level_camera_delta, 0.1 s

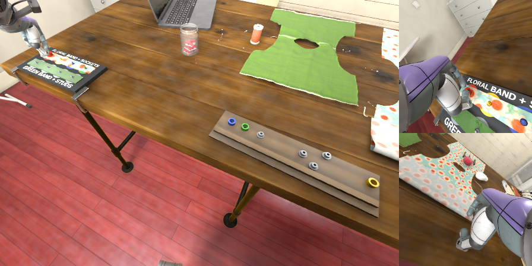R 576 275 1, 1 100 0, 54 0 84, 19, tips 17 23 106, 17 71 108, 6 43 74, -10 40 66. L -487 331 546, -2 100 3, 45 4 -89, 1, tips 17 -35 106, 18 -58 107, 6 -44 72, -10 -40 64. Base. Head 11 55. Camera 355, 0 82 57, 100 0 0

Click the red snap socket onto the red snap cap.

R500500500500500500499t500500501i499500500m500500500r500500499 L522481488500506500510t500506500i499493500m500500501r500500501 B500500500
